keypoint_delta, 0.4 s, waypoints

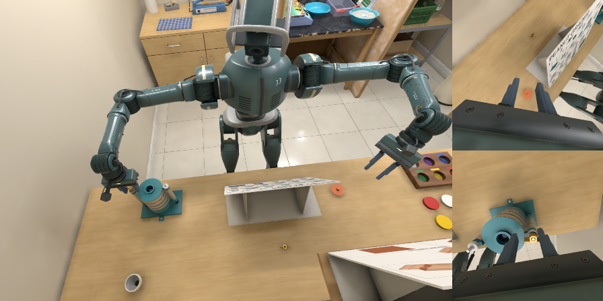R -422 773 350, -1 100 0, -99 -1 -12, 40. L 464 664 347, -41 87 -26, -56 -1 83, 34. Base. Camera 983, -5 83 56, 100 6 0

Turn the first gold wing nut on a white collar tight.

R506501537502500514499500485 L500500500 B500500500
